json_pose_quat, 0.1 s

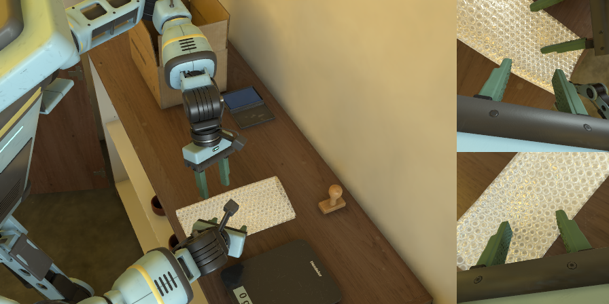R 482 253 821, -3 77 -63, 100 4 0, 60. L 429 299 893, 23 -24 -94, -44 -89 12, 55. Camera 699 -421 1840, -21 64 -73, 94 34 2
{"right": {"position": [0.482, 0.253, 0.821], "rotation": [0.308, -0.627, -0.651, -0.298], "gripper": 0.060}, "left": {"position": [0.429, 0.299, 0.893], "rotation": [0.093, 0.962, -0.216, 0.140], "gripper": 0.055}}

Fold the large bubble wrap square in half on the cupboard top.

{"right": {"position": [0.482, 0.252, 0.818], "rotation": [0.305, -0.628, -0.652, -0.296]}, "left": {"position": [0.428, 0.292, 0.892], "rotation": [0.083, 0.941, -0.291, 0.149]}}
